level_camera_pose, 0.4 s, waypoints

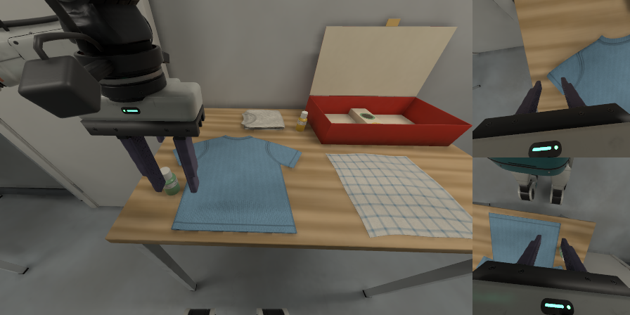R -107 227 175, 0 100 0, -100 0 3, 52. L -201 285 396, 0 100 5, 100 0 -2, 52. Base. Head 0 43. Camera 1168, 0 68 73, 100 0 0
R473557294500600500400500503052 L450571349500600505600500498052 B500500500 E500500

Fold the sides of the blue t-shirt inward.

R470572291500600500400500503041 L450576349500600502600500498041
